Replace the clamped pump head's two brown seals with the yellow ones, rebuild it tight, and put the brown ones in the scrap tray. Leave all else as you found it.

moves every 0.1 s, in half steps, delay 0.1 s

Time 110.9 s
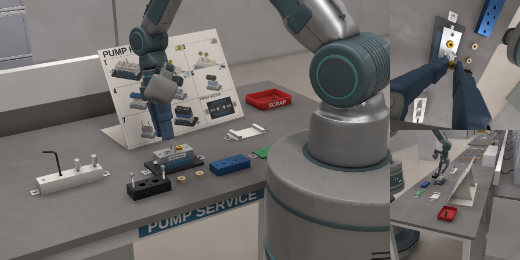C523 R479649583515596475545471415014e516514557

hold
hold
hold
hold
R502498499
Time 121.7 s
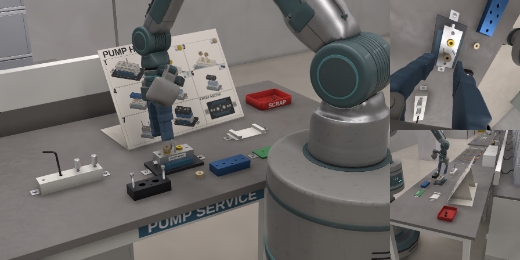C523 R480648582511597480546477414042e518510554

R578488455
R590504447
R584518450
R562544463500500500500
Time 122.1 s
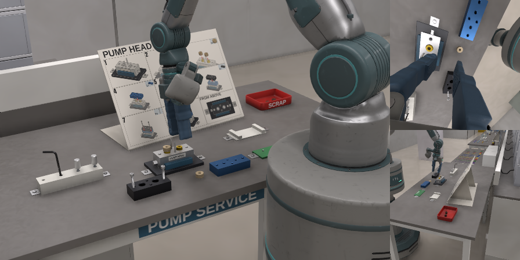C523 R493645574510598481547478414038e525502549

R538566478
R518568491
R507554496
R502528499
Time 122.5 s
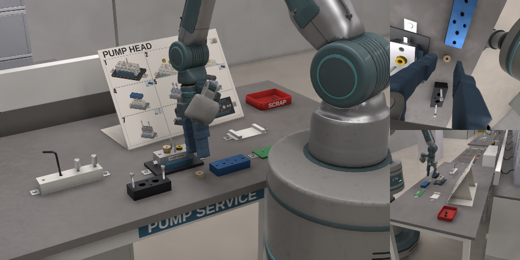C523 R502656569511597480547478414038e523506553

hold
hold
hold
hold
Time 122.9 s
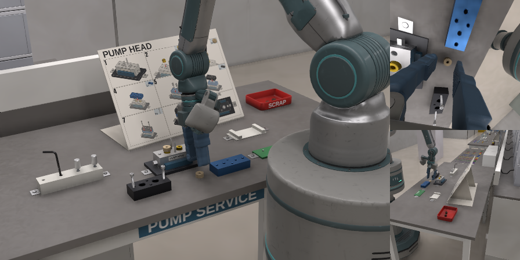C523 R502660569511597480546478414038e521509555

R504522495500500500489
R506542495
R504544495
R502526499
